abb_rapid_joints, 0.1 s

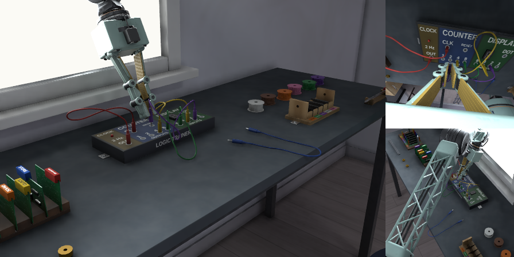R joints 53 70 55 17 78 -150, 662 -665 107, 0 47 -88, -100 0 -1, 9. Torso joints 223. Camera 1311 154 466, -66 -65 -37, -70 71 -1
MoveAbsJ [52.5,69.5,55.1,17.1,78.5,-149.7], vmax, fine, tool0;
g_MoveTo 9.3;
Set_torso [223.4];

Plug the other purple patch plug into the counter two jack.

MoveAbsJ [52.6,70.2,55.0,17.3,77.8,-149.6], vmax, fine, tool0;
g_MoveTo 0.0;
